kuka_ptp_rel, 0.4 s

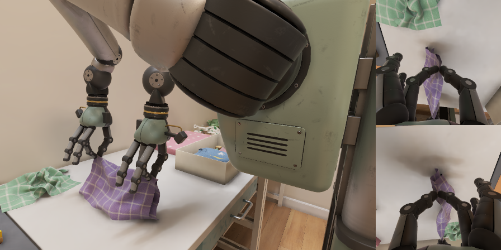R joints 115 -2 -101 120 -66 12 122, 328 85 122, 4 5 -100, -1 100 5, 0, tips 0 -10 144, 23 78 145, 0 5 146, -23 78 145. L joints 119 11 -126 91 -64 28 -103, 555 87 125, -2 7 -100, 0 -100 -7, 0, tips 0 10 145, 23 -78 145, 0 -6 147, -23 -77 145. Torso joints 650. Base. Camera -16 452 352, 54 -82 -19, -83 -55 5

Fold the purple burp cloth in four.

R: PTP_REL {A1 -1.61, A2 5.13, A3 -3.24, A4 5.73, A5 2.98, A6 -5.22, A7 -0.90}
L: PTP_REL {A1 -2.73, A2 -5.48, A3 0.10, A4 -3.82, A5 -0.27, A6 -0.49, A7 2.01}
